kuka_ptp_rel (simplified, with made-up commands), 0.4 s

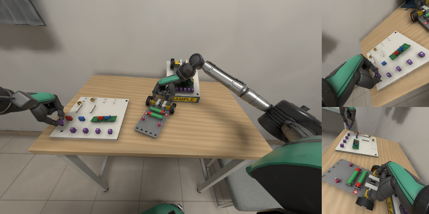R joints 59 60 -42 94 100 -73 -17, 521 -229 901, -24 23 -94, 70 71 0, 37, tips 16 11 124, 15 83 125, 6 43 75, -10 40 66, -21 39 59. L joints 85 63 -72 119 67 -65 34, 514 162 930, 1 -1 -100, -91 42 -1, 1, tips 14 -35 124, 17 -57 126, 7 -44 64, -10 -41 57, -22 -41 52. Torso joints 201. Base. Head -24 34. Camera 155 -35 1253, 64 -34 -69, -40 -91 7

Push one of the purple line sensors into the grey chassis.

R: PTP_REL {A1 -0.17, A2 -0.02, A3 -0.08, A4 -0.01, A5 -0.05, A6 0.15, A7 -0.06}
R: GRIP(33.9)
L: PTP_REL {A1 2.14, A2 -11.69, A3 -1.67, A4 2.73, A5 -4.50, A6 -5.48, A7 8.47}
L: GRIP(0.0)
L: SET_ring({ring_x -0.5, ring_y -1.2, ring_z -1.0})
SET_torso({t1 1.3})
